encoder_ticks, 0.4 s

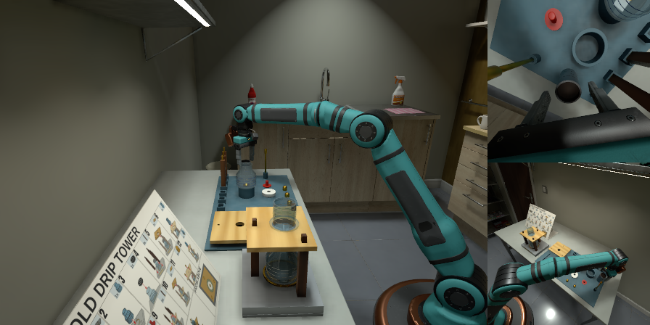R joints 26 30 64 0 86 7, 864 -390 103, 0 1 -100, 55 84 1, 73. Camera 586 912 562, 20 -92 -33, -98 -21 -2
2344,2393,2777,2052,3022,2128,73

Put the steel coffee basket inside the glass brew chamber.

2344,2392,2788,2052,3011,2128,73
